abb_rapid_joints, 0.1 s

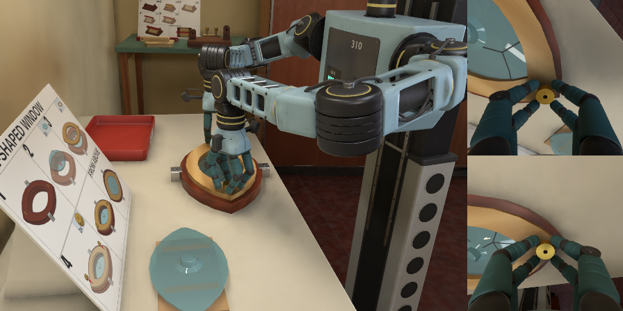R joints 33 66 -40 132 72 -100 164, 355 -249 59, 0 0 -100, -33 -95 0, 16, tips 18 -16 131, 19 16 131, -19 16 131, -19 -16 131. L joints 83 25 -92 106 -98 87 -161, 406 32 58, 0 0 -100, -47 88 0, 17, tips 19 16 131, 19 -17 131, -19 -16 131, -19 16 131. Torso joints 664. Base. Camera 686 822 493, -31 -86 -40, -94 33 3
T_ROB_R: MoveAbsJ [32.8,65.9,-40.0,132.0,71.8,-99.9,163.9], vmax, fine, tool0;
T_ROB_R: g_MoveTo 16.2;
T_ROB_R: Set_thumb [18.4,-16.2,131.3];
T_ROB_R: Set_index [18.6,16.2,130.9];
T_ROB_R: Set_middle [-18.6,16.3,130.9];
T_ROB_R: Set_ring [-18.6,-16.3,131.1];
T_ROB_L: MoveAbsJ [82.8,25.3,-91.9,105.7,-97.7,87.1,-161.3], vmax, fine, tool0;
T_ROB_L: g_MoveTo 16.7;
T_ROB_L: Set_thumb [18.9,16.3,130.8];
T_ROB_L: Set_index [18.6,-16.6,131.0];
T_ROB_L: Set_middle [-18.6,-16.3,130.8];
T_ROB_L: Set_ring [-18.6,15.7,130.6];
Set_torso [664.5];
Set_base [0.0,0.0,0.0];

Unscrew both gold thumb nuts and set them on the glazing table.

T_ROB_R: MoveAbsJ [32.8,65.9,-40.0,132.0,71.8,-99.9,163.8], vmax, fine, tool0;
T_ROB_R: g_MoveTo 7.3;
T_ROB_R: Set_thumb [18.4,-10.2,131.3];
T_ROB_R: Set_index [18.6,12.2,130.9];
T_ROB_R: Set_middle [-18.6,12.3,130.9];
T_ROB_R: Set_ring [-18.6,-11.3,131.1];
T_ROB_L: MoveAbsJ [82.8,25.3,-91.9,105.7,-97.7,87.1,-161.1], vmax, fine, tool0;
T_ROB_L: g_MoveTo 8.7;
T_ROB_L: Set_thumb [18.9,12.3,130.8];
T_ROB_L: Set_index [18.6,-11.6,131.0];
T_ROB_L: Set_middle [-18.6,-12.3,130.8];
T_ROB_L: Set_ring [-18.6,11.7,130.6];
Set_base [-0.2,-0.2,0.0];
